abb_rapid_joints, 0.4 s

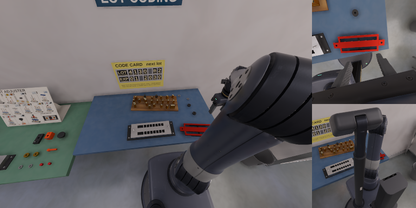R joints 41 12 98 0 70 -46, 321 -231 241, -1 0 -100, 8 -100 0, 60. Torso joints 542. Base. Head -6 50. Camera 16 144 713, 63 -7 -77, -11 -99 0
MoveAbsJ [41.2,12.0,98.3,-0.4,70.3,-45.7], vmax, fine, tool0;
g_MoveTo 60.3;
Set_torso [541.9];
Set_base [0.0,0.0,0.0];
Set_head [-6.2,50.4];

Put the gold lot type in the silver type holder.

MoveAbsJ [23.3,16.6,96.7,0.3,67.2,-29.3], vmax, fine, tool0;
